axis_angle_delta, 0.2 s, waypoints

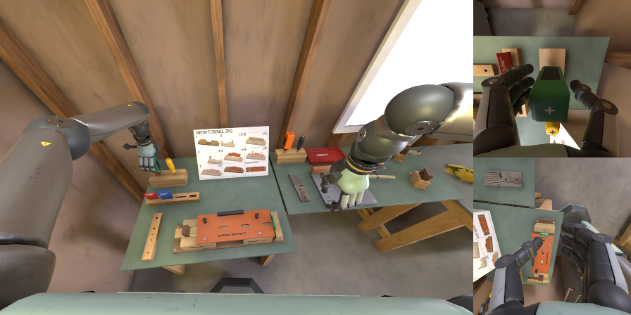R 380 -287 1209, 0 -1 -100, -96 -29 0, 30, tips 0 -25 145, 23 23 146, 0 23 146, -23 23 146. L 661 440 1027, -1 14 -99, 100 3 0, 59, tips 0 40 145, 23 -38 147, 0 -38 147, -23 -38 147. Base. Camera 136 1 1648, 68 1 -74, 1 -100 0

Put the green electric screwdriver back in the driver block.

right position: 0.0 0.0 0.0; gripper: 3.0; thumb: 0.0 0.0 0.0; index: 0.0 0.0 0.0; middle: 0.0 0.0 0.0; ring: 0.0 0.0 0.0
left position: 0.0 0.0 2.2; gripper: 6.0; thumb: 0.0 0.0 0.0; index: 0.0 0.0 0.0; middle: 0.0 0.0 0.0; ring: 0.0 -0.1 0.0
base: 0.0 0.0 0.0
